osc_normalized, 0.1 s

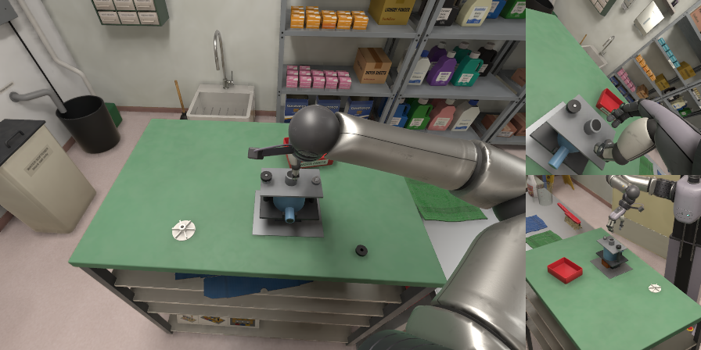R 450 -239 216, 0 0 -100, 88 -48 0, 36, tips 13 15 104, 20 64 105, 5 64 105, -8 34 56. Base. Head -22 48. Camera 123 -32 615, 62 -25 -74, -38 -93 0

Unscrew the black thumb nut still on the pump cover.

[0.072, 0.065, -0.041, 0.001, 0.005, -0.062, 0.10, 0.000, 0.000, 0.000, 0.000, 0.000, 0.000, 0.000, 0.000, 0.000, 0.000, 0.000, 0.000, 0.000, 0.000, 0.000, 0.000, 0.000]
